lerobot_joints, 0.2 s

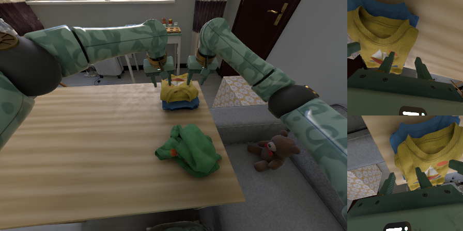R joints 94 22 -56 73 103 -122 82, 693 -155 105, 26 8 -96, -2 100 8, 55. L joints 120 1 -106 55 124 -85 78, 696 -2 106, 28 -7 -96, 2 100 -7, 55. Torso joints 163. Base. Head -6 49. Camera 229 -8 411, 66 -6 -75, -10 -100 0
{"right_j1.pos": 93.8, "right_j2.pos": 21.9, "right_j3.pos": -55.7, "right_j4.pos": 73.1, "right_j5.pos": 102.8, "right_j6.pos": -121.7, "right_j7.pos": 82.1, "right_grip.pos": 50, "left_j1.pos": 120.3, "left_j2.pos": 1.0, "left_j3.pos": -105.6, "left_j4.pos": 54.7, "left_j5.pos": 123.5, "left_j6.pos": -85.3, "left_j7.pos": 77.5, "left_grip.pos": 50, "t1.pos": 163.3, "forward.pos": 0.0, "left.pos": 0.0, "turn_left.pos": 0.0, "pan.pos": -5.6, "tilt.pos": 48.8}

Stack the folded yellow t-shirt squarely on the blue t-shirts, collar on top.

{"right_j1.pos": 93.9, "right_j2.pos": 21.7, "right_j3.pos": -55.9, "right_j4.pos": 72.9, "right_j5.pos": 103.0, "right_j6.pos": -121.7, "right_j7.pos": 83.0, "right_grip.pos": 50, "left_j1.pos": 120.1, "left_j2.pos": 0.6, "left_j3.pos": -105.5, "left_j4.pos": 53.9, "left_j5.pos": 123.9, "left_j6.pos": -85.4, "left_j7.pos": 78.2, "left_grip.pos": 50, "t1.pos": 163.3, "forward.pos": 0.0, "left.pos": -0.1, "turn_left.pos": 0.0, "pan.pos": -5.7, "tilt.pos": 48.8}
